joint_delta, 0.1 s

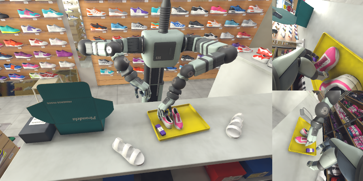R joints 107 67 87 120 57 -14 -93, 447 -190 164, 7 1 -100, 44 90 4, 29, tips 13 11 104, 13 68 106, 5 36 62, -8 34 55. L joints 97 12 73 100 46 17 -88, 477 -63 37, 27 18 -95, -25 96 11, 35, tips 13 -7 105, 13 -72 106, 5 -36 62, -9 -34 56. Torso joints 834. Base. Camera 954 -274 586, -80 8 -59, 10 99 -1

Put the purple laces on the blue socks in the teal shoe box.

R500500500500500500500501t500500500i500499500m500500500r500500500 L500501500500500499500497t500498500i500503500r500500500 B500500500
